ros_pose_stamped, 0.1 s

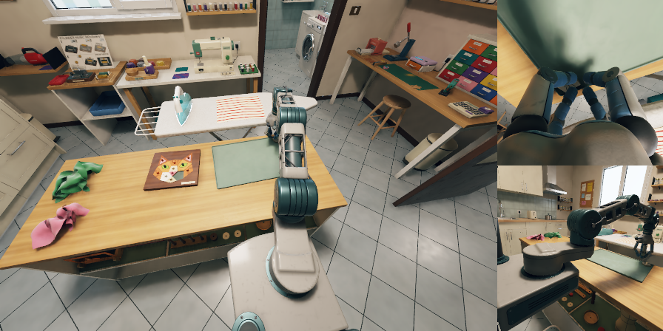R 747 -167 74, 4 1 -100, 93 37 4, 22, tips 0 -21 157, 20 0 157, 0 20 157, -20 0 157. Base. Camera 14 146 752, 61 -13 -78, -21 -98 0
pose: {position: {x: 0.7469, y: -0.1671, z: 0.0744}, orientation: {x: 0.563, y: 0.826, z: 0.015, w: 0.015}}
gripper: {position: 0.0217}
thumb: {thumb_x: 0.0000, thumb_y: -0.0206, thumb_z: 0.1571}
index: {index_x: 0.0203, index_y: 0.0000, index_z: 0.1572}
middle: {middle_x: 0.0000, middle_y: 0.0201, middle_z: 0.1572}
ring: {ring_x: -0.0202, ring_y: 0.0000, ring_z: 0.1573}
base: {forward: 0.0000, left: 0.0000, turn_left: 0.000}

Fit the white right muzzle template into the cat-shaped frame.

pose: {position: {x: 0.7555, y: -0.2039, z: 0.0603}, orientation: {x: 0.612, y: 0.790, z: 0.015, w: 0.020}}
gripper: {position: 0.0218}
index: {index_x: 0.0204, index_y: 0.0000, index_z: 0.1572}
middle: {middle_x: 0.0000, middle_y: 0.0202, middle_z: 0.1571}
ring: {ring_x: -0.0203, ring_y: 0.0000, ring_z: 0.1573}
base: {forward: 0.0001, left: 0.0000, turn_left: 0.000}
